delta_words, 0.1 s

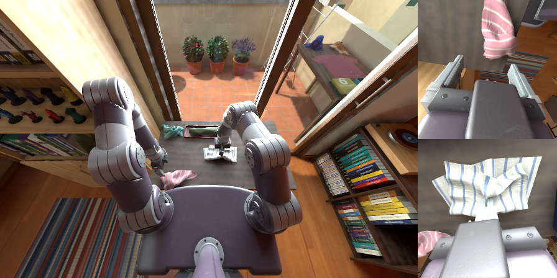R 84 831 436, 1 100 0, 100 -1 3, 2. L -250 735 291, 0 100 1, 0 1 -100, 94. Base. Head 0 57. Camera 895, 0 84 54, 100 0 0

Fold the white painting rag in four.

R up 5 tipaway 0 open 2 L right 0 B500500500 E499500
